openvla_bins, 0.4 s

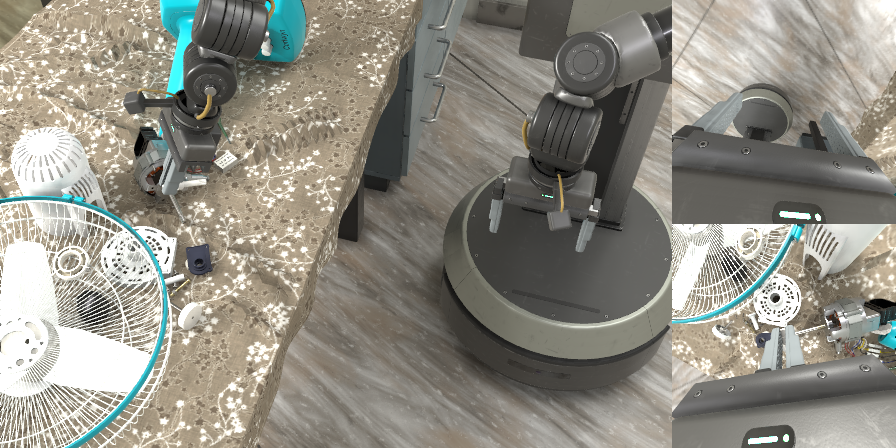R -248 -61 1357, -38 69 61, -37 -72 59, 7. L 283 11 1278, 2 62 79, -96 -22 20, 110. Camera 1160, -2 -62 -79

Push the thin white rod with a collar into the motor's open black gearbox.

87 88 153 118 104 135 10 128 128 128 128 128 128 255
